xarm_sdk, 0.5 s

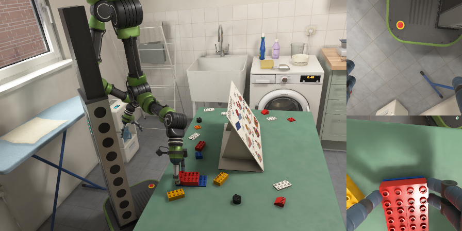R 64 -606 913, 2 2 -100, 59 80 2, 57, tips 0 -37 145, 12 37 147, -12 37 147. L 103 220 721, 4 0 -100, -100 0 -4, 126, tips 0 75 145, 12 -74 147, -12 -74 147. Base. Camera -292 -1399 1627, 37 81 -44, 88 -46 -11
right.set_servo_cartesian([64.2, -606.4, 913.5, 178.6, 0.3, 143.5])
right.set_gripper_position(386)
right.move_thumb(0.0, -37.1, 144.8)
right.move_index(11.5, 37.3, 146.5)
right.move_middle(-11.5, 37.1, 146.5)
left.set_servo_cartesian([103.3, 219.7, 721.5, -177.8, -0.3, -90.2])
left.set_gripper_position(850)
left.move_thumb(0.0, 75.2, 145.4)
left.move_index(11.5, -74.0, 146.6)
left.move_middle(-11.5, -74.0, 146.6)
base.move(0.0, 0.0, 0.0)

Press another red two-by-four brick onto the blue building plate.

right.set_servo_cartesian([64.3, -605.0, 894.9, 178.5, 0.2, 143.5])
right.set_gripper_position(283)
right.move_thumb(0.0, -9.3, 137.2)
right.move_index(11.5, 13.4, 141.7)
right.move_middle(-11.5, 12.3, 140.6)
left.set_servo_cartesian([103.4, 220.2, 721.3, -177.8, -0.2, -90.2])
left.move_index(11.5, -74.1, 146.5)
left.move_middle(-11.5, -74.1, 146.5)
